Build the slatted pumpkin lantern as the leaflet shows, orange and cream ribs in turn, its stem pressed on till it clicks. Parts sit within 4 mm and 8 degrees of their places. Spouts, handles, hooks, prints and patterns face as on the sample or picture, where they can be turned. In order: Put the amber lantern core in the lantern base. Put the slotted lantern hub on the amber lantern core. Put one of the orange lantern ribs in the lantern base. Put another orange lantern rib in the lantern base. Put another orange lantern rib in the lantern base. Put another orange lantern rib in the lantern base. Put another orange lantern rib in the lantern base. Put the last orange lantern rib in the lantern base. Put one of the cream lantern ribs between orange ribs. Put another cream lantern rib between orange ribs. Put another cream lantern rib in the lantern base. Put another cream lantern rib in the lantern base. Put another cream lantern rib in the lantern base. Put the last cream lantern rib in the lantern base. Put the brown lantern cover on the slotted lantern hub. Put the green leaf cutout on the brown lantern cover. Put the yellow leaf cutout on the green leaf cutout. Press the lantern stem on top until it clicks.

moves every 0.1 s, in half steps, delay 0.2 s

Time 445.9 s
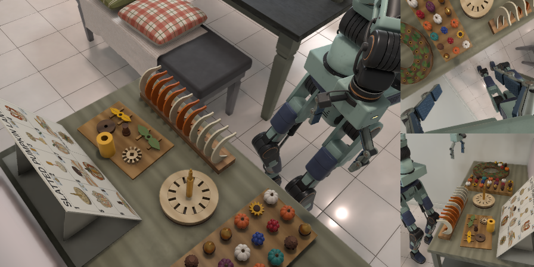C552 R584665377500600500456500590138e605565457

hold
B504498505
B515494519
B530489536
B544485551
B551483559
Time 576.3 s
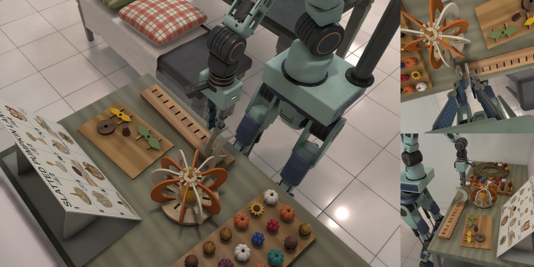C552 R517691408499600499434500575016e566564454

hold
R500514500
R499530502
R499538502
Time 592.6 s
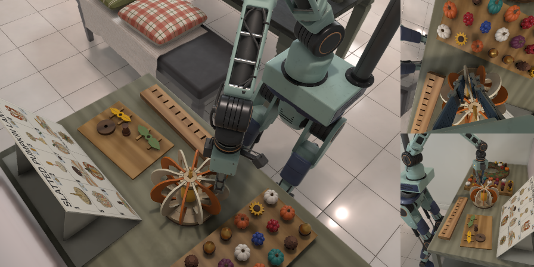C552 R521701369500600500480500402016e541580437

hold
R500476500
R500450500
R496434505500502500500
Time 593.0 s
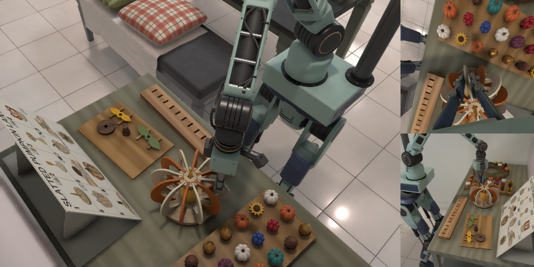C552 R521701369500600500480500402016e541580437

R485432513500506500540
R459448531500514500540
R436468547500522500540
R421490558501528498540
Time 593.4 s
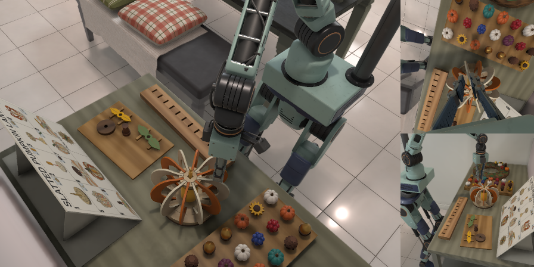C552 R518687370499600500476500403022e546576442

R413506565501530498534
R412516564500530500500
R414522563500530500500
R414524563500530500500
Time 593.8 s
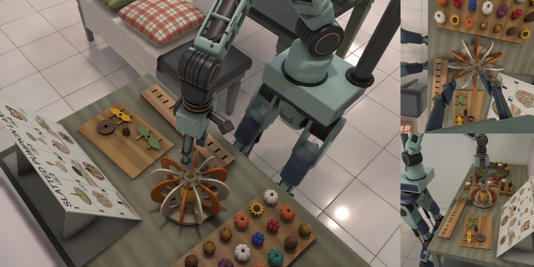C552 R500685383500600500457500410074e544575448

R417524562502530501500
R417522562501530503500
R417524562499530502500
R414524563499530502500
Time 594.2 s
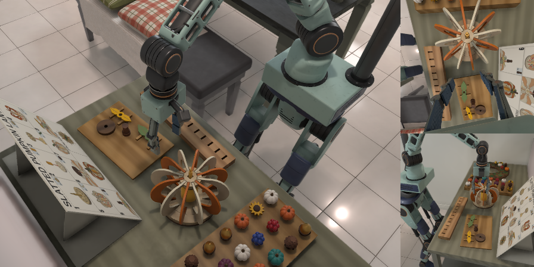C552 R481690397501600500437500422074e537579451

R415524561502530501500
R415524561502530501500
R414526563499530502500
R416528564499528502500e457544521
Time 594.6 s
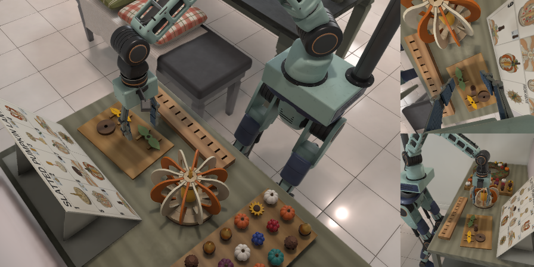C552 R463696410501600500421501439074e528585455

R420530561501528503500e456550519
R419538559501528503500
R422548556499528502500
R435558549499524502500
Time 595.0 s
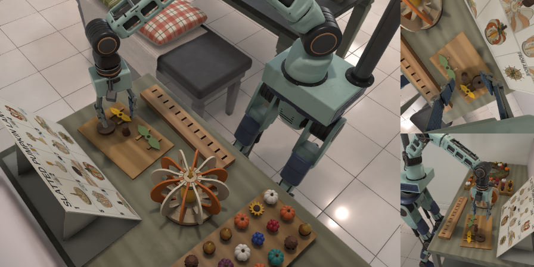C552 R444702424500600500410500457074e518596458

R453562538502516501500
R473552518502508501500
R489536504501504503500
R498520499
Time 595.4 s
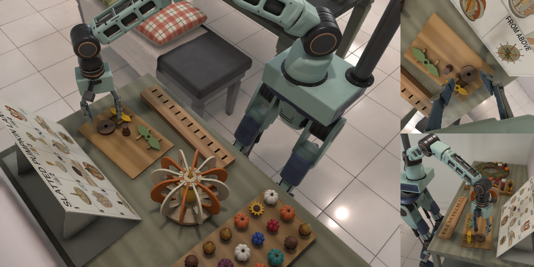C552 R432714433501600500404501472074e509610460

R502510501
R500504500
hold
hold
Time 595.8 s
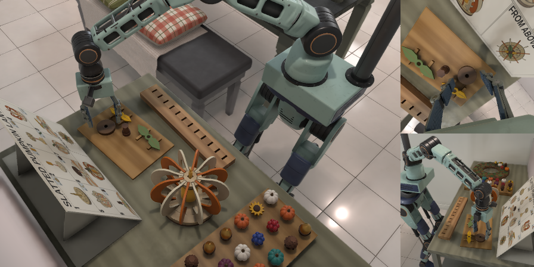C552 R431719434500600500404500473074e507614459

R500518500
R500534500
R500534500
R498520499
R500512500
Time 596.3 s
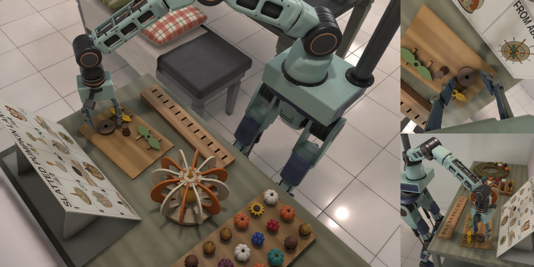C552 R431722433500600500404500473074e507615459

hold
hold
R500506500500500500460
R500506500499500502460
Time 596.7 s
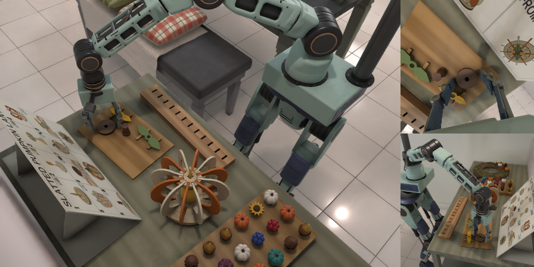C552 R431725433500600500404500473074e506617459

R500506500499500502460
R494508499499500502460
R494510499499500502490
R496508500499500502490
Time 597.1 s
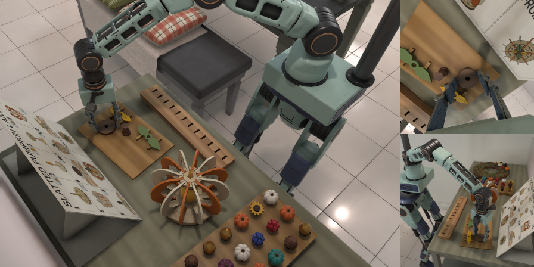C552 R432724434501600501404501473057e506617459

R498508499499500502490
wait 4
R498486499
R500460496
R513426486
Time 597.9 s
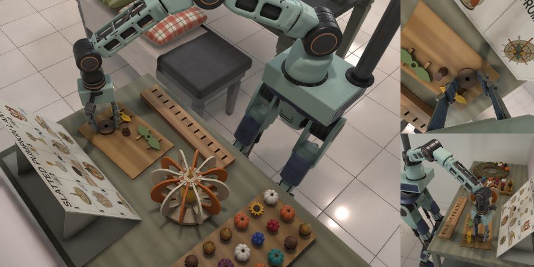C552 R431724434501600501404501473057e506617459

R529410476
R543412461
R555426451
R565442442
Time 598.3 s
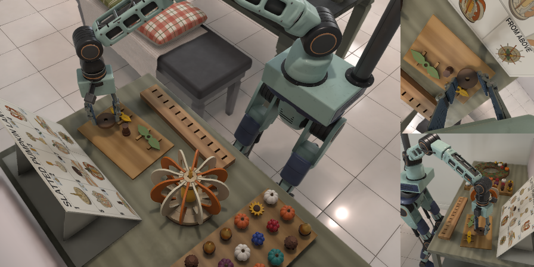C552 R434711431499600500404499473057e511607459

R570450436
R574460433
R575470432
R578474429
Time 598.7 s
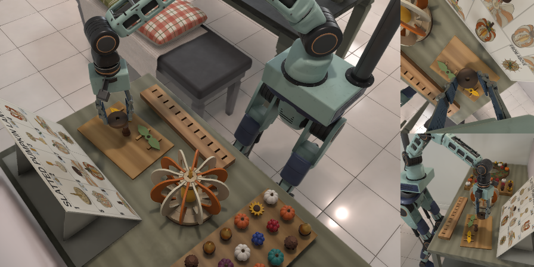C552 R448697419499600500404499473057e521593455

R577474431
R577474432
R577474432
R577474431
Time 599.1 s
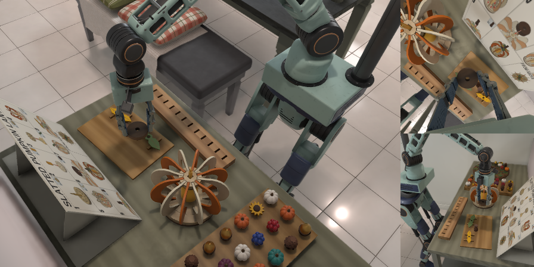C552 R465691404499600500404499473057e531584450

R576476430
R576478430
R577480432
R573486435
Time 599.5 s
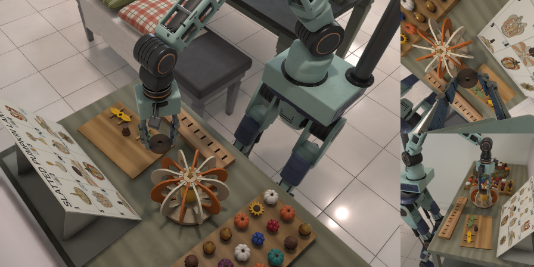C552 R482685389500600500404500473057e540579445

R565496442
R542508463
R520516481
R505516494
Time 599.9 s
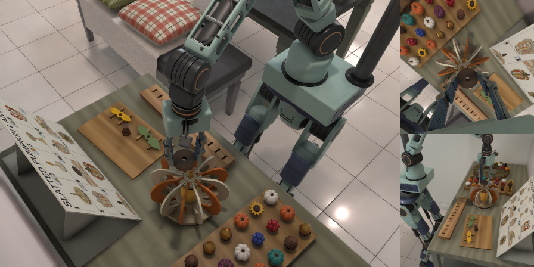C552 R498682375500600500404500473057e546576439

R501510498
R500504500
hold
hold
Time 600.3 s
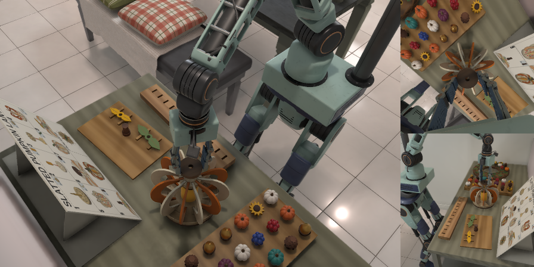C552 R501685372500600500404500473057e546577438

R500508500
R501518498
R501524498
R500526500
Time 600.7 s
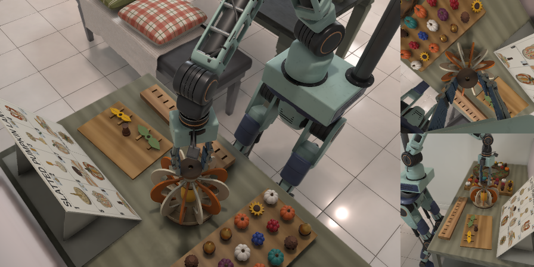C552 R501686372500600500404500473057e545577438

R500526500
R500526500
R500518500
R500510500
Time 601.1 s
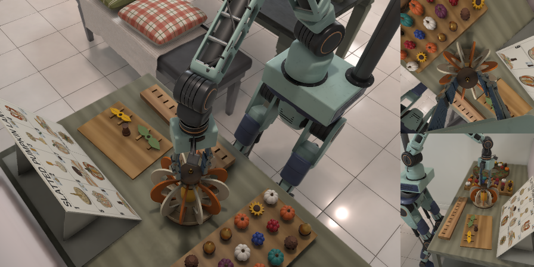C552 R501692372500600500404500473057e544579436

R500504500
hold
hold
R500502500500500500517
hold
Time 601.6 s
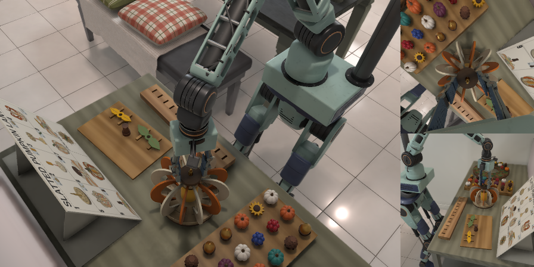C552 R501694372500600500404500473057e543580435

hold
hold
hold
hold
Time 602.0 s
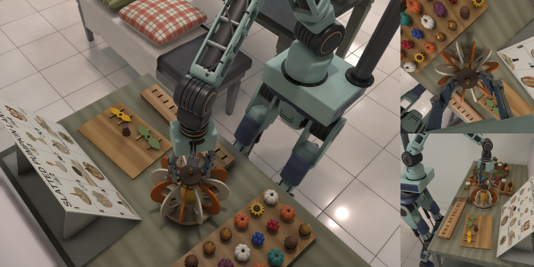C552 R501694372500600500404500473074e543580435

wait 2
R499482502
R496464505500498500465
R484462524500494500500
R471478546500490500500e496490536
R457498566500486500500
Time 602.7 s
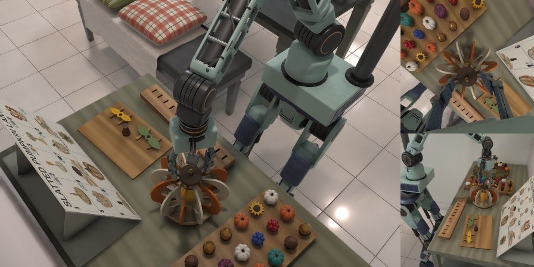C552 R501690373500600500404500472073e544578437

R450512578500482500500
R448522581500480500500
R448528581500482500500
R449532580500482500500
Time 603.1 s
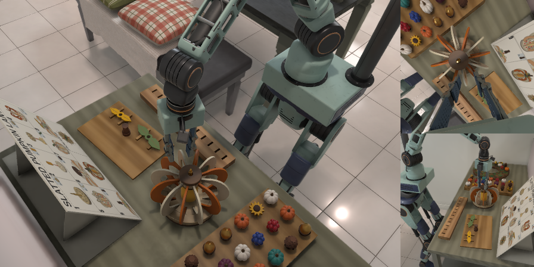C552 R492689386500600500407500462039e542577445

R449536580500482500500
R451540579500484500500
R452544577500484500500
R455550571500484500500
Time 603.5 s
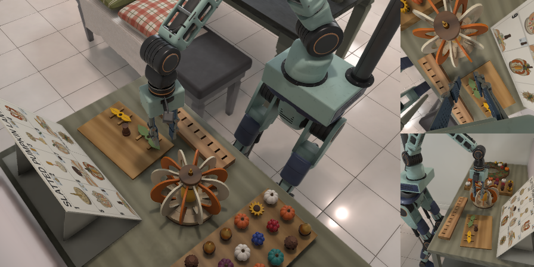C552 R480696403500600499414500450039e537579452

R456558568502484501500
R466562552502488501500
R476560535499492502500
R490546517
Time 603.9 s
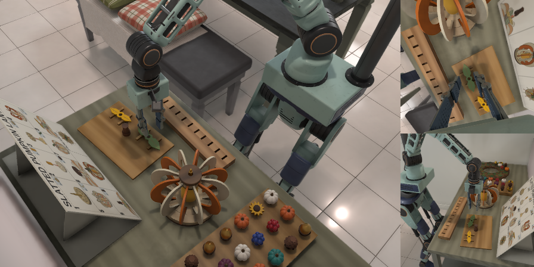C552 R470707419501600500420500440039e528585459

R497530505
R500516500502500501500
R500510500
hold
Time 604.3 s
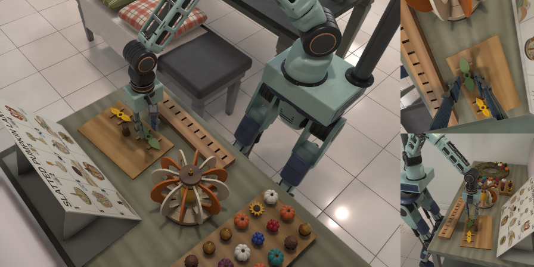C552 R467717424500600499423500437039e523590461

hold
hold
R500514500
R500528500
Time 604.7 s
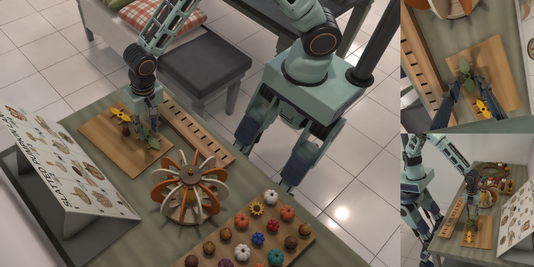C552 R467718424500600500423500437039e522591460

R500530500
R500520500
R500510500
hold
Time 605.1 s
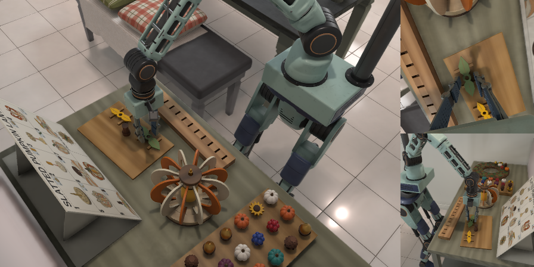C552 R467723424500600500423500437039e520593459

hold
R500500500500500500482
hold
hold
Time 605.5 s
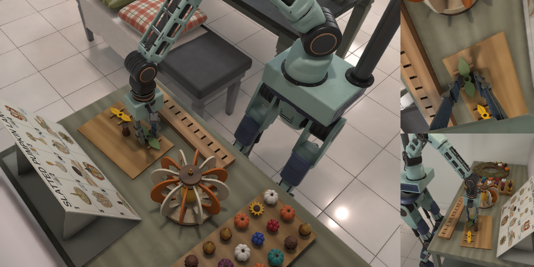C552 R467724424500600500423500437039e520594459

hold
hold
hold
R500500500500500500496
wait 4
R503480499
R504456495
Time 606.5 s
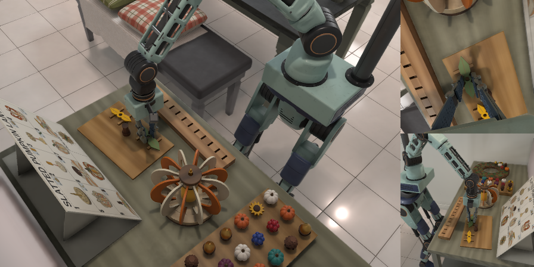C552 R467724424500600500423500437024e520594459

R511430481500504500500
R520418467500506500500
R530418452500510500500
R538428443501512498500
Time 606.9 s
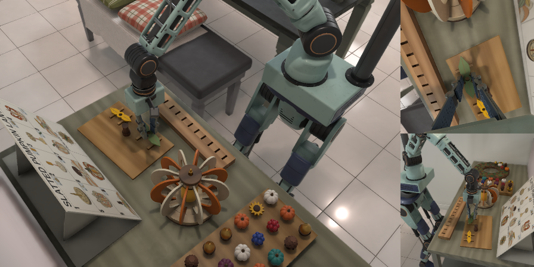C552 R468716423500600500422500437024e524589460

R544436432501512498500
R545442429501514498500
R547448425498516499500
R548452423498516499500
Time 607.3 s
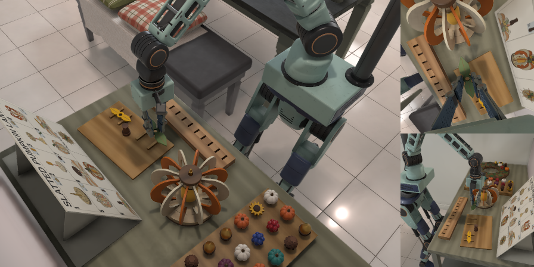C552 R476699410500600500417500444024e534580455

R550456422501516498500
R549458421501516498500
R550464420500516500500
R551470420498514499500
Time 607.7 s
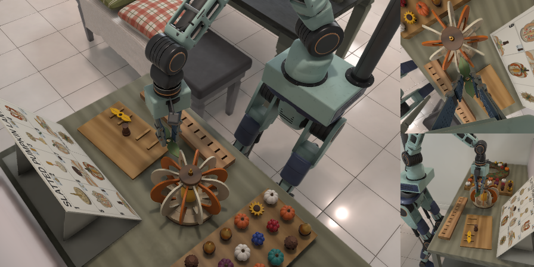C552 R487688394500600500411500455024e541576449

R545486429498514499500
R537502442500512500500
R521516466500506500500
R508522488
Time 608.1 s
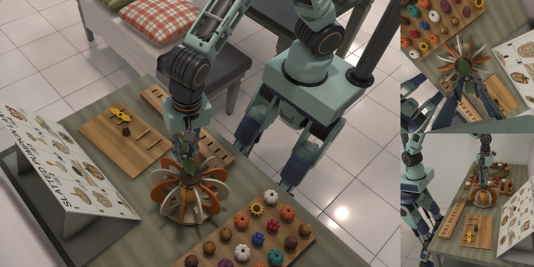C552 R498682377500600500406500465024e546576441

R500518500
R500510500
R500504500
hold
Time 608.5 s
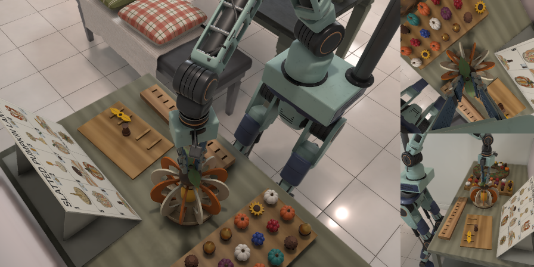C552 R501686372500600500405500468024e545577438

hold
R500508500
R500518500
R500526500
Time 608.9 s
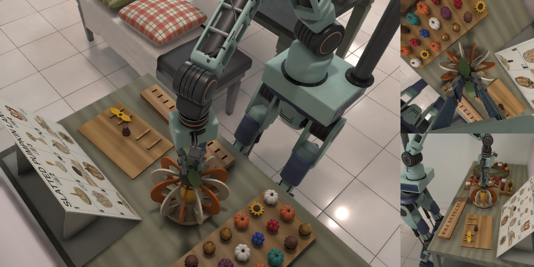C552 R501686372500600500405500468024e545578438

R500526500
R502520501
R500512500
R500506500
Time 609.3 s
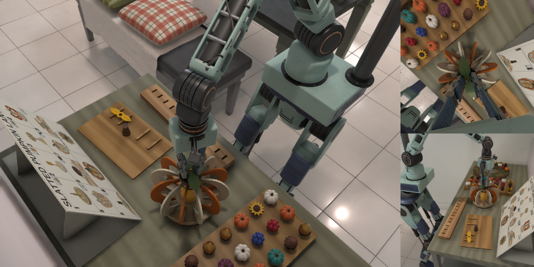C552 R501692373500600500405500468024e543579437

hold
hold
R500500500500500500515
hold
hold
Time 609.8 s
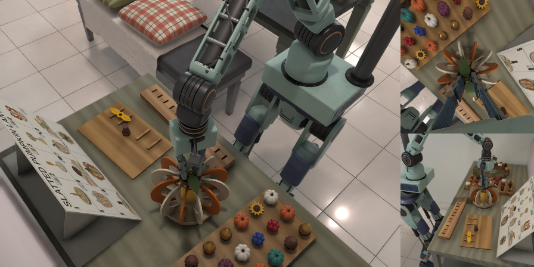C552 R501693373500600500405500468024e543579437

hold
hold
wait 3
R500480500
R496462505
